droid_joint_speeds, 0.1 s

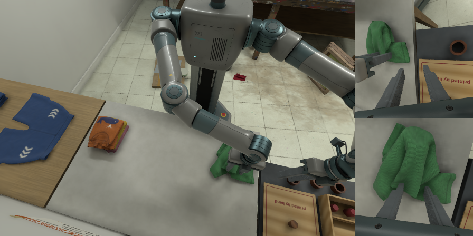R joints 83 -18 -90 56 -98 91 -105, 592 229 40, 0 -5 -100, 0 100 -5, 46. L joints 76 63 -66 91 -77 92 -146, 605 399 143, 0 -37 -93, -10 92 -37, 43. Torso joints 647. Base. Camera 882 56 875, -50 -15 -85, -25 97 -2

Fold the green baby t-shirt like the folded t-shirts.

[-0.02, -0.01, -0.01, 0.01, -0.01, -0.01, 0.02, 0.64, 0.00, 0.00, 0.00, 0.00, 0.00, 0.00, 0.00, 0.66, 0.000, 0.000, 0.000, 0.00]
